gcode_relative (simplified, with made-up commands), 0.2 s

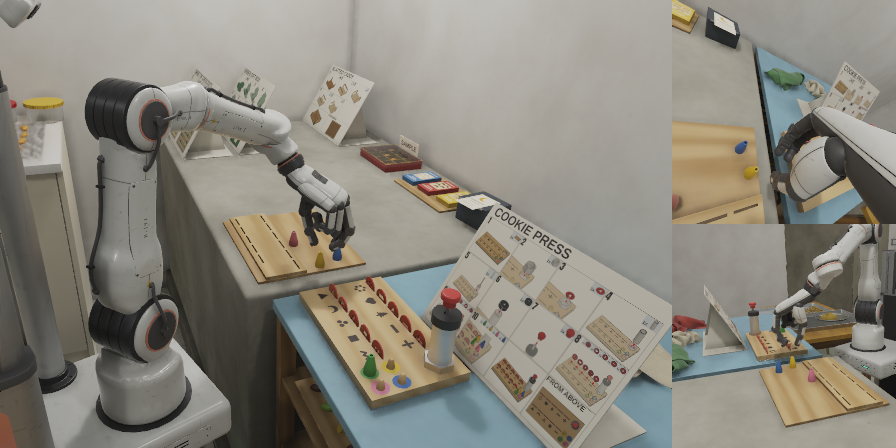R 553 80 919, -2 -2 -100, 62 -78 0, 27, tips 21 42 176, 34 91 178, 9 91 178, -14 57 94, -30 55 85. Base. Camera -196 -792 1520, 60 67 -44, 76 -65 6

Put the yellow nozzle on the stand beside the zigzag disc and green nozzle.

G91 G1 X10.6 Y19.2 Z-18.1 A0.0 B-0.3 C1.0 S27.2
